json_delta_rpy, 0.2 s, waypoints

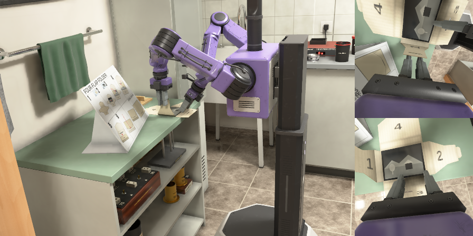R 418 -70 19, 58 -2 -82, -4 -100 0, 50. L 477 49 80, 0 0 -100, -100 5 0, 15. Base. Camera -295 1541 626, 40 -85 -35, -91 -40 -8

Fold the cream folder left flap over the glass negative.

{"right": {"position": {"x": 0.7, "y": -0.8, "z": -2.8}, "rotation": {"roll": 0.0, "pitch": 0.3, "yaw": 0.1}}, "left": {"position": {"x": 0.9, "y": 0.3, "z": 0.2}, "rotation": {"roll": 0.1, "pitch": 0.2, "yaw": 0.0}}}
